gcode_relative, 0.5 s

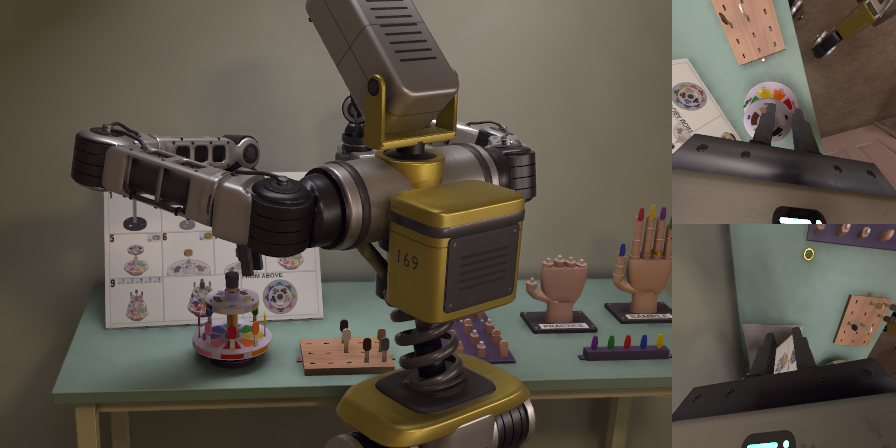R 500 -260 232, 0 0 -100, -98 20 0, 24. L 367 74 203, -11 -7 -99, -49 87 -1, 24. Base. Camera -931 851 774, 76 -57 -31, -59 -81 3

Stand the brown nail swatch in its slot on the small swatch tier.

T2 G91 G1 X-64.8 Y-82.1 Z-48.5 A1.7 B-1.8 C-29.6 S23.8
